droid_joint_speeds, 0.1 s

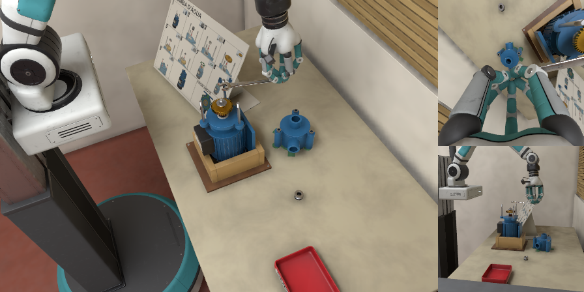R joints 10 27 103 -9 44 -93, 609 -125 298, 10 -13 -99, 1 99 -13, 8, tips 0 -12 144, 13 -9 145, 8 12 144, -4 9 144, -11 -2 144. Torso joints 750. Base. Camera 230 -786 973, 17 60 -78, 93 -37 -8

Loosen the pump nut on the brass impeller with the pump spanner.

[-0.11, -0.02, 0.28, -0.46, -0.33, 0.36, 1.00, 0.000, 0.000, 0.000, 0.000, 0.000, 0.000, 0.000, 0.000, 0.000, 0.000, 0.000, 0.000, 0.000, 0.000, 0.000, 0.000, 0.000, 0.000, 0.00]
